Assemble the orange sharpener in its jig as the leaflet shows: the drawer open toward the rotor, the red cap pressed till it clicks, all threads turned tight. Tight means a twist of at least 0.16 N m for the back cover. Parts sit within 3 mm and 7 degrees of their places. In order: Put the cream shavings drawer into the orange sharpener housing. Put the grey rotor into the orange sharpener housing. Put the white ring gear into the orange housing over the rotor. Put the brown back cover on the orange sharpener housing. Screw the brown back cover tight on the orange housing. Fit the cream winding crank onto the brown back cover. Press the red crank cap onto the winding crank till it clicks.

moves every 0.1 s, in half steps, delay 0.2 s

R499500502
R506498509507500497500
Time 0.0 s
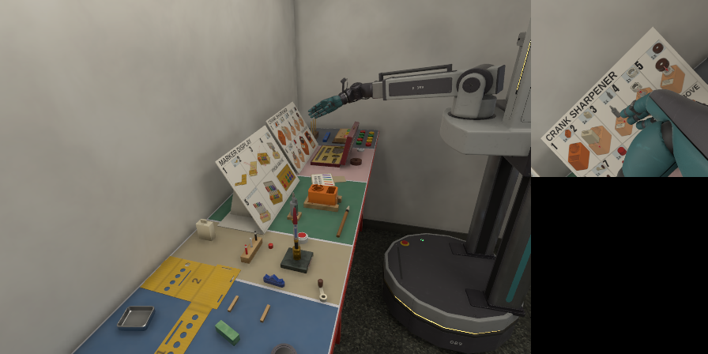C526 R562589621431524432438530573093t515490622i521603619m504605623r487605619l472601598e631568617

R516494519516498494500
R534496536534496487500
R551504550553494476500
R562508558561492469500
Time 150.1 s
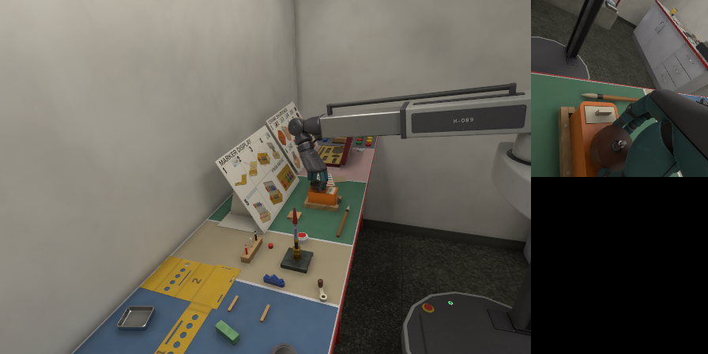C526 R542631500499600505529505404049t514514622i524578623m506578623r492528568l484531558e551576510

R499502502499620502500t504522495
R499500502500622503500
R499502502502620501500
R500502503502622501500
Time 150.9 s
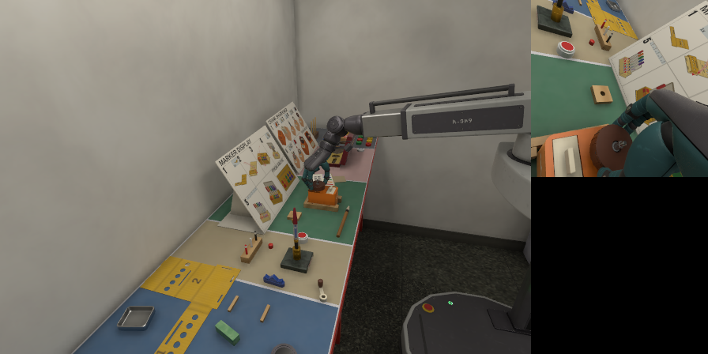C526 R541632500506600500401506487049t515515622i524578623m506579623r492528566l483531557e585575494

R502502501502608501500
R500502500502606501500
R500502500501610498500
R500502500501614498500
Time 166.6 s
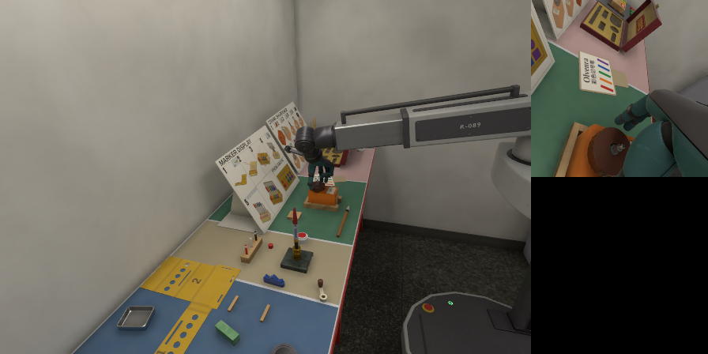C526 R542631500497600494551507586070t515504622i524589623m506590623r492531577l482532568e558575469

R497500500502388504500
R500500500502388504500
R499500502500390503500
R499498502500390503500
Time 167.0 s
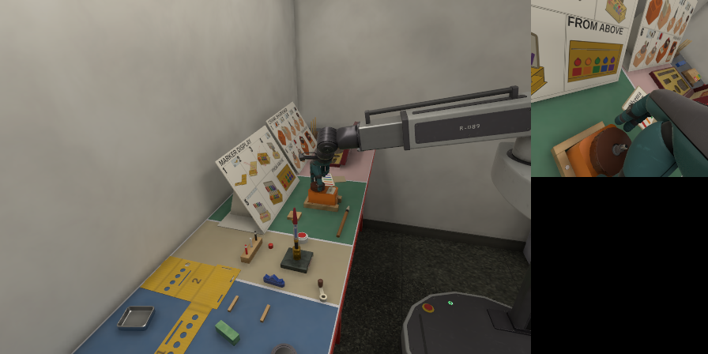C526 R541632501502600494473506596067t515507622i524589623m506589623r492531578l482532570e576575470

R499498502499392504500
R499498502499396504500
R498502503499392504500
R496504502500392503500
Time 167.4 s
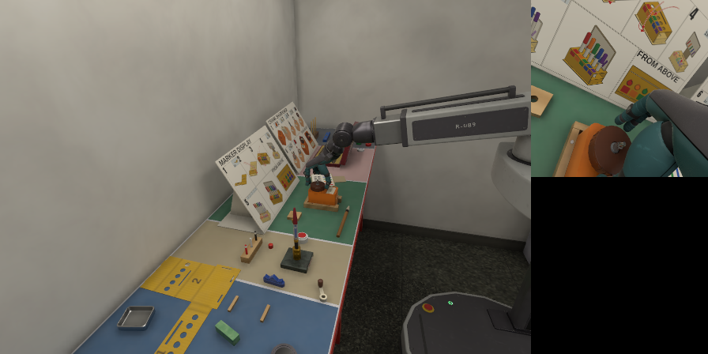C526 R541632500506600497413507549067t515507622i524589623m506589623r492531578l482532570e586575482

R496506502499402502500
R497506500498418503500
R499504502498448503500
R499502502499478502500
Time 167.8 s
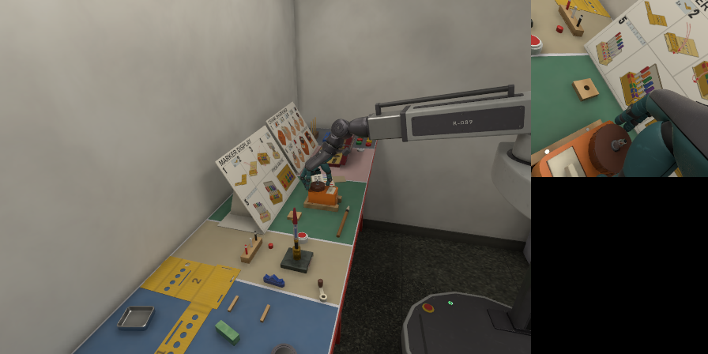C526 R541633500506600501402506479067t515507622i524589623m506589623r492531578l482532570e584576497

R499500502
hold
Ri500502500
Rt500503500i500498500m500496500
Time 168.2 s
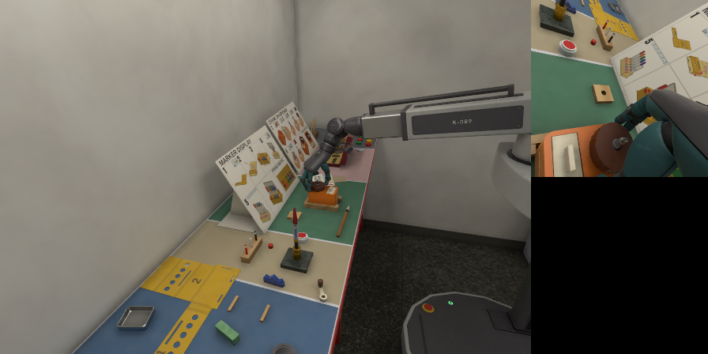C526 R541633500504600502407505463067t515507622i524589623m506589623r492531578l482532570e583577499

Rt500507500i500494500m500492500
Rt500509500i500491500m500495500
Rt500502500i500495500m500495500
Rt500495500i500495500m500496500
Rt500501499i500498500
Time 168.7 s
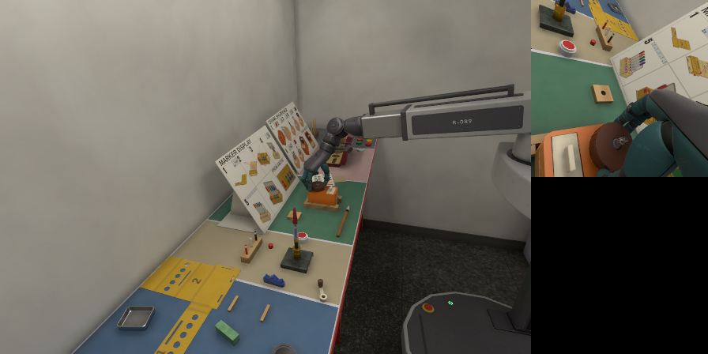C526 R541633500504600501407505464054t515513622i524582623m506582623r492531578l482532570e583577499

Rt500511499i499494500m500493499r500499496l501500497
Rt501521497i499491500m500490498l502499496
Rm500490497r500499496
Rt502521496i499488499m500486497r500499496l501499496
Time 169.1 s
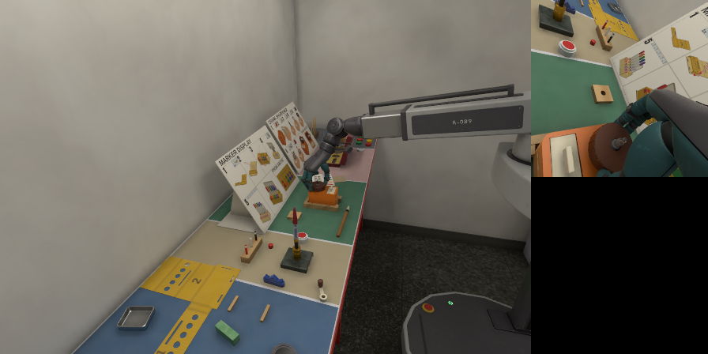C526 R541633500504600501407504464052t515513622i524579623m506580623r492531576l483532567e583577499

Ri499487498r500499496l501499496
Ri499486498m500491498r500499496l501499496
Rr500499496l501500496
R499500502498522499500r500499496l501500497
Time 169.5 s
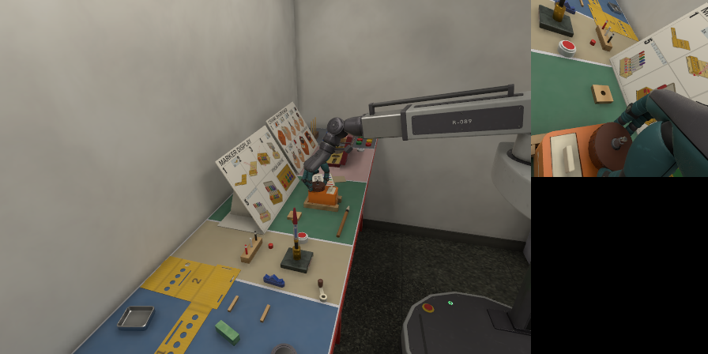C526 R541633500504600501407504464049t515514622i524579623m505576622r492529571l483530562e583577499

R499500502498556499500r500499496
R500502500500586500500i498488499r500499496l500500498
R500502500500602500500t507521496r500500496
R500502500500608500500t513520496l500501499
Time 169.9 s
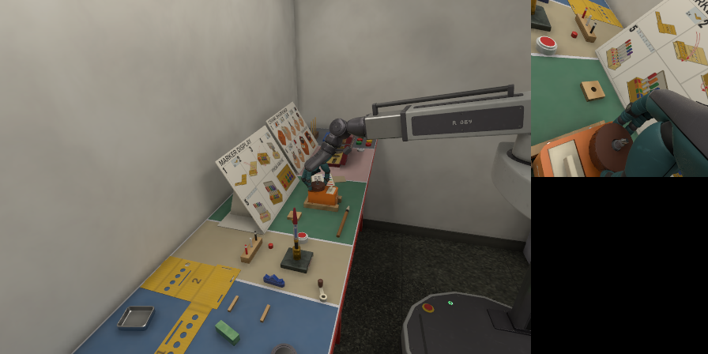C526 R541633501505600499400505498047t508515622i525577623m506576622r492528568l484530559e586576492

R500502497500608500500t516518496i497487498l500501499
R501504496501606498500t519517497i497488499m500492498r500500497
R497500500500500500500t513515498i499492499
R497504498
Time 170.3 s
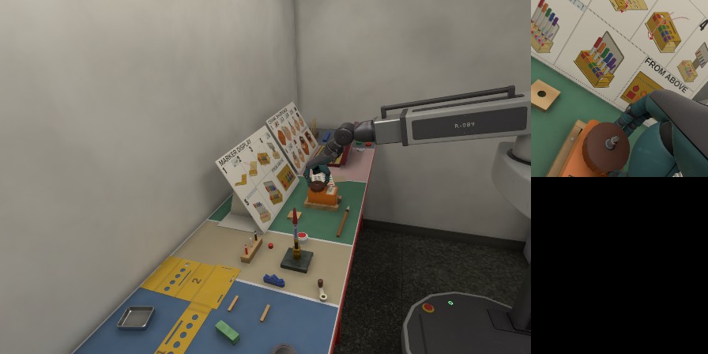C526 R541632502503600496426505567040t502521620i523573622m508578622r492528565l483531557e584575477

Rt509513498r499501499
Rt504519496i499490499m501487499
hold
R497500500500500500500t502519496m501488498
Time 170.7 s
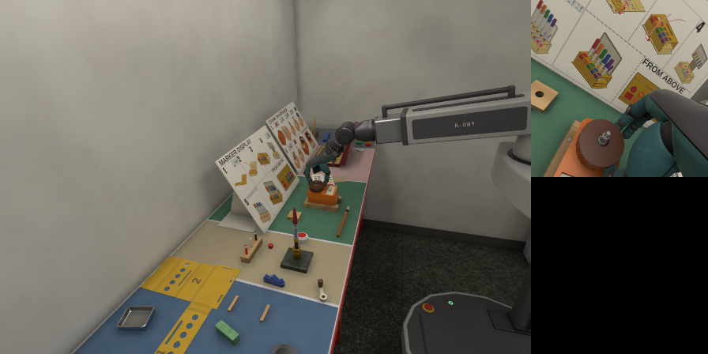C526 R541631502503600497415504553039t509521621i523572623m505576622r492529564l483531556e586575481

hold
Rt503520495i500489498m501486497
hold
Rt510519495i499489498m500485496
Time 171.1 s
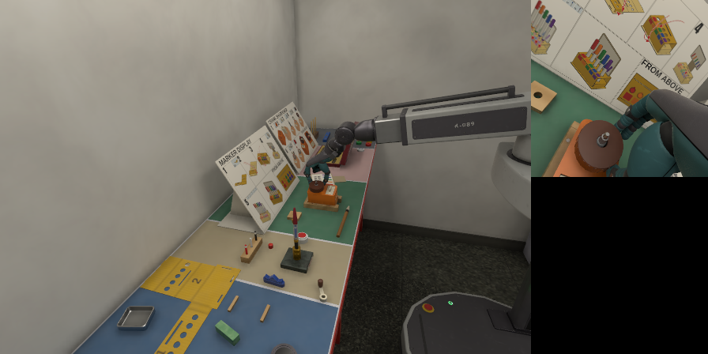C526 R541631503503600497415504553034t506524620i523570623m506574623r492529564l483531556e587575481

hold
hold
R500500500500500500500
hold
hold
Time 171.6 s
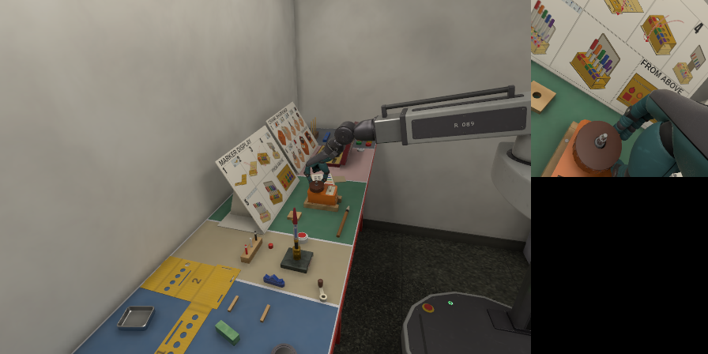C526 R541631503502600498415503553026t506529619i523568623m507572623r492529564l483531556e587575481

hold
Rt509513496
Rt508507499i500497500m500494498r500500501l500500502
Rt507492502i501509501m500506500r500501505l500500504
Rt506481503i501518501m500517500r500501506l500501511
Rt506481502i500520500m500519500r499502511l500501511
Rt508479500i500513499m500513500
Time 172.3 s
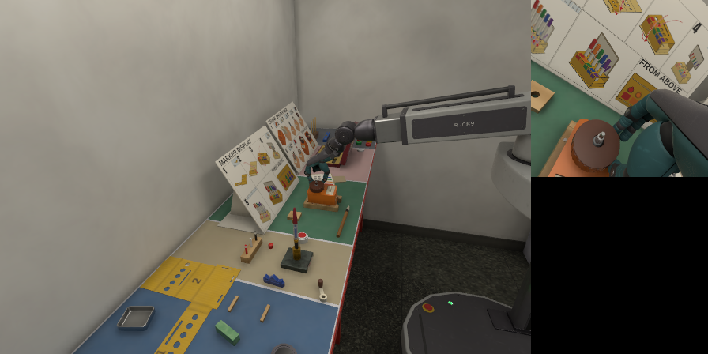C526 R541631503502600498415503553040t508522621i524576624m506577623r492530569l482531561e587575481

Rt505488499l500501505
Rt502496500m500501500r500501502
Rt499502500
hold
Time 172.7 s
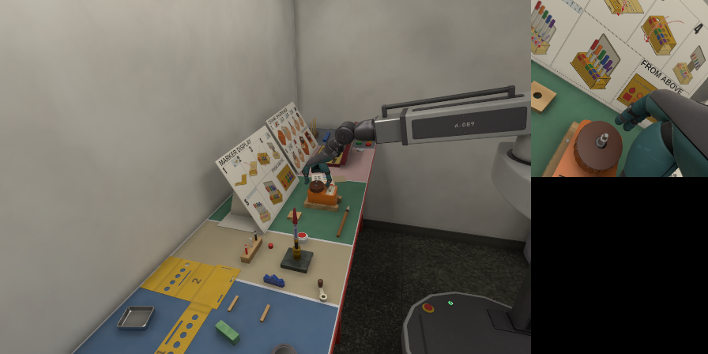C526 R541631503502600498415503553071t516503622i524589623m507589623r491531578l482532569e587575481

hold
R496498488503500495500l500500501
R493494475509496491500
R492490473514482490500
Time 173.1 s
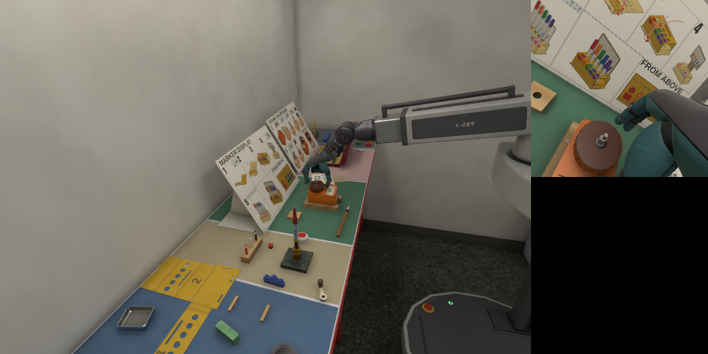C526 R541631502504600498415504553069t515506622i524589623m507589623r491532578l482532570e586575480

R491488474516462487500
R493492478513438485500
R494496484506420485500
R497500493499408484500
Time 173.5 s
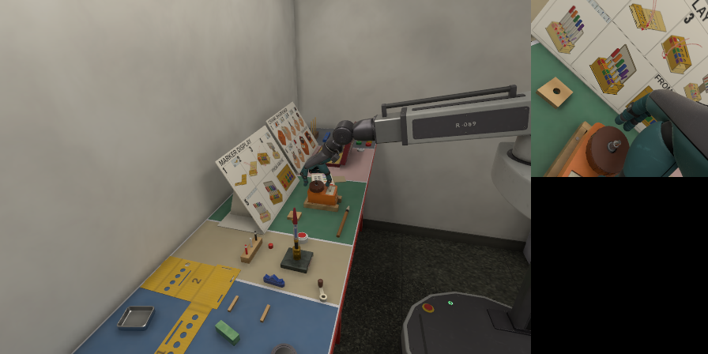C526 R540629496512599511405508529069t515506622i524589623m507589623r491532578l482532570e583572476

R498500499493398485500
R497502500489396485500
R499504502489396485500
R500508503489400485500
